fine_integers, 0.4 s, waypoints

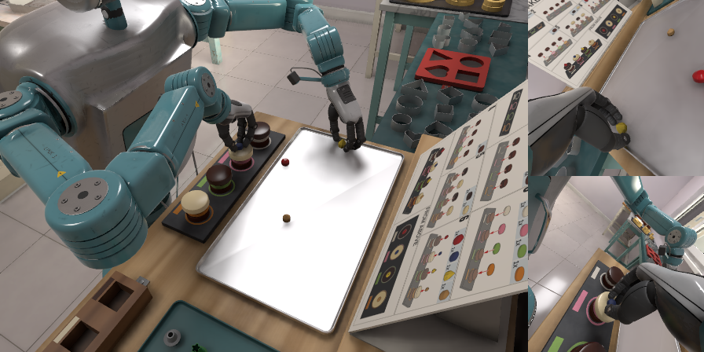R 353 44 871, 0 0 -100, 18 98 0, 10, tips 15 35 124, 21 60 125, 4 60 124. L 541 207 819, 0 0 -100, -86 50 0, 28, tips 15 -26 124, 21 -68 126, 4 -68 125. Base. Camera 740 -489 1403, -37 61 -70, 88 47 -6
35278,4370,87055,-2838,-31276,-7,1033,1495,3471,12371,2120,6005,12541,430,6003,12437,54085,20714,81879,-15633,27238,-22,2766,1536,-2568,12435,2100,-6823,12554,405,-6844,12531,0,0,0

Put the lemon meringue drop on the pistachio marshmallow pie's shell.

35282,4369,87162,-2703,-31289,-8,944,1499,3466,12373,2121,6013,12547,431,5962,12421,54084,20713,81779,-15633,27237,-25,1718,1516,-3053,12434,2099,-6224,12554,405,-6344,12531,-19,3,0
